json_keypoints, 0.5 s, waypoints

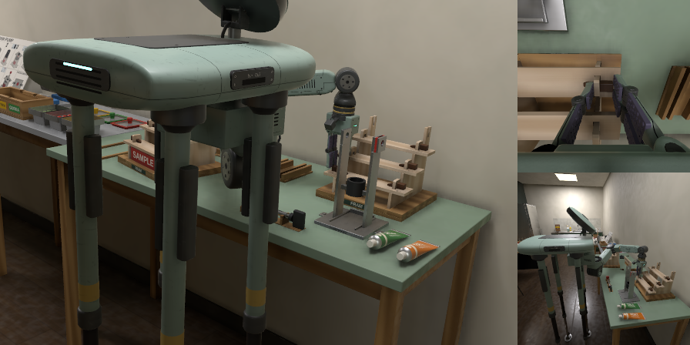R 650 -3 106, 0 1 -100, -1 100 1, 30. Base. Camera -803 -829 594, 75 58 -31, 62 -78 6
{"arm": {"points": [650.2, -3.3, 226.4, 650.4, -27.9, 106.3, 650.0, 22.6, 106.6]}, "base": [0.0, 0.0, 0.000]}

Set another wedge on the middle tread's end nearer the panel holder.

{"arm": {"points": [650.0, -3.2, 225.6, 650.2, -31.4, 105.4, 649.8, 26.3, 105.8]}, "base": [-0.1, 0.0, 0.000]}
